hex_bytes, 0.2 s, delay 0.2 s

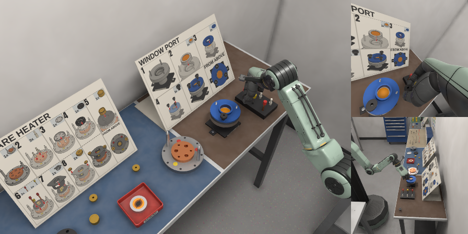R 253 871 842, -21 98 3, 14 0 99, 9, tips 20 37 148, 21 76 150, 8 54 75, -13 51 67. Camera 1899, 0 76 65, 100 0 0

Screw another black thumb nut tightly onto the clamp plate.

7099A87D37E58F7840FFF800800800800800800800800800800800800
